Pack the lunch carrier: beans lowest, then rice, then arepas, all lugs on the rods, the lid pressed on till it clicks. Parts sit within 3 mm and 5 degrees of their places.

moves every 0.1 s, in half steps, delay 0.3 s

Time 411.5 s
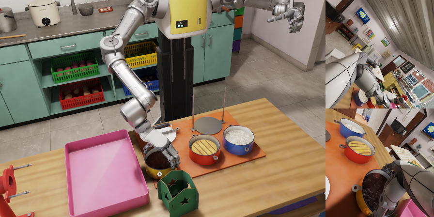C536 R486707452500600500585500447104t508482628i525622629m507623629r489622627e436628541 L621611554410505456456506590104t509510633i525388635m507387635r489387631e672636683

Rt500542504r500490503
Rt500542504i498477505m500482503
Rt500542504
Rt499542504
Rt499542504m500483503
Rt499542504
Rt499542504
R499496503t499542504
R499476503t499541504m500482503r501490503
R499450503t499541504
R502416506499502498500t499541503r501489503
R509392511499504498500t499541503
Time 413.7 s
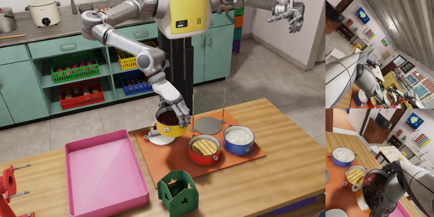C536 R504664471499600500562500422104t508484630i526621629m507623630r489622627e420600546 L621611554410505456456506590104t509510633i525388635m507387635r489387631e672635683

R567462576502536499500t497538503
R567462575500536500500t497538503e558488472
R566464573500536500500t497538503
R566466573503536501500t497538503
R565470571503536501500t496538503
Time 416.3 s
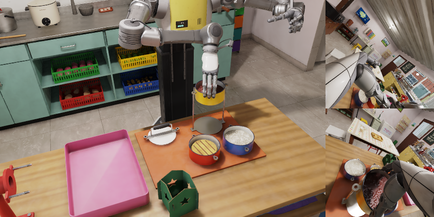C536 R544668514500600500482500402104t508484630i526621629m507623630r489622627e460609533 L622611554410505456456506590104t509510633i525388635m507387635r489387631e672636683

R498566501t494535502r502484504e505540502
R498578501t494535502i497475505e506548504
R497586503t494535502e507552506
R496590501t494535502e507554508
R497580503t494535503e510552509
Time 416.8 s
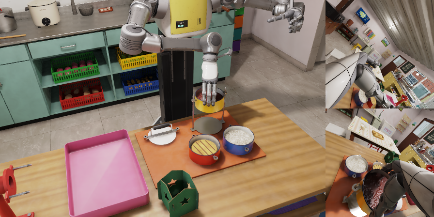C536 R544681514499600500482500402104t508484630i525621629m507623630r489622627e461617533 L622611554410505456456506590104t509510633i525388635m507387635r489387631e672636683

R497564503t494535503i497476506e507542508
R496544501t494535503e505530507
R496530501t494535503e504520505
R498516501t494535502r501484504e503512503
Rt494535502e503506501
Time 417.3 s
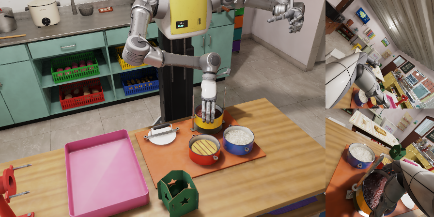C536 R544703514499600500482500402104t508484630i526621629m507623630r490621628e463629535 L622611554410505456456506590104t509510633i525388635m507387635r489387631e672636683

R497500503t494535502
Rt494535503r501483504
Rt494535503
R497504503t496519503i498487504m500488503r501491503
R497502503t500502500i500499500m500499500r500499500
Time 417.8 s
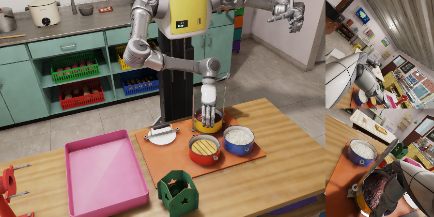C536 R544706514499600500482500402104t508484630i526621630m507623630r490621628e463631536 L622611554410505456456506590104t509510633i525388635m507387635r489387631e672636683

R496500501t500500499i500501500m500501500r500501500
Rt500499499m500500499r500500499
R496498501i499500500m500500499r500500499
Rt500499500i500500499m500501499r500501499
R498496501t500496498i500504496m500504496r500504497
Rt499490496i499509492m500507494r500509493
Rt499488493i499512490m500509492r499510492
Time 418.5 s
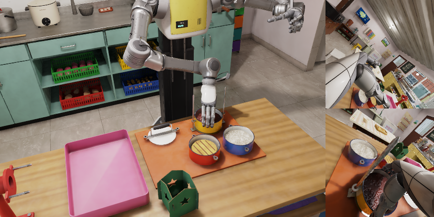C536 R544706514500600500482500402104t508481628i526623628m507625629r490624626e463631536 L622611554410504456456506590104t509510633i525388635m507387635r489387631e672636683

Rt499490492r499508493
Ri500504497
Rt500500498i500500501m499501499
R504478494500494500500
R511454485500484500500e494462491
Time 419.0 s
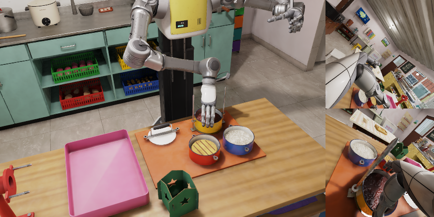C536 R544706514500600500482500402104t506467619i525636618m507635620r489635616e463631536 L622611554410505456456506590104t509510633i525388635m507387635r489387631e672636683

R519444473500476500500e498454490
R524450464500470500500e499458492
R529458458499466498500e500464494
R529464458499464498500e496466495
R529470458499464498500
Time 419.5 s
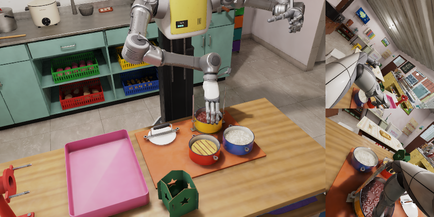C536 R548696509499600500498500400104t506467619i525635619m506635620r489636616e462623534 L622611554410505456456506590104t509510633i525388635m507387635r489387631e672636683

R529472458500464500500
R529474458500464500500
R529474458499464498500
R529476460499464498500
R527478461499464498500
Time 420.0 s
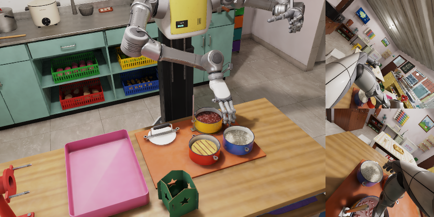C536 R557689497499600501530501405104t506467619i525635619m506635620r489636616e463615533 L622611554410505456456506590104t509510633i525388635m507387635r489387631e672636683

R524484464499464498500e518482497
R522492470499466498500e521482498
R519498473499466498500e523490497
R516504476499464498500 Le500496496
R511516480499464498500
